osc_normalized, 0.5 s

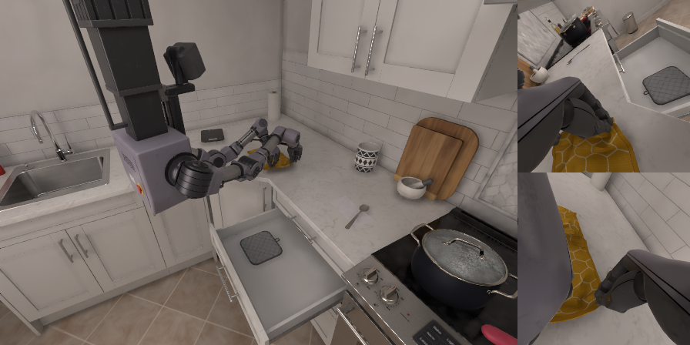R 735 -30 338, -1 0 -100, 87 49 0, 0, tips 13 41 125, 20 48 125, 5 52 127, -11 47 122, -28 48 109. L 605 16 339, 0 0 -100, 5 100 0, 0, tips 13 -42 125, 20 -48 125, 5 -49 126, -11 -47 122, -28 -48 110. Base. Camera -233 -851 1052, 55 64 -53, 75 -67 -3

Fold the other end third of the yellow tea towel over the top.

[0.018, 0.031, 0.108, -0.003, -0.006, 0.021, 1.00, 0.000, 0.000, 0.000, 0.000, 0.000, 0.000, 0.000, 0.000, 0.000, 0.000, 0.000, 0.000, 0.000, 0.000, 0.000, 0.007, 0.014, 0.110, -0.197, 0.052, -0.039, 1.00, 0.000, 0.000, 0.000, 0.000, 0.000, 0.000, 0.000, 0.000, 0.000, 0.000, 0.000, 0.000, 0.000, 0.000, 0.000, 0.000, 0.000, 0.000]
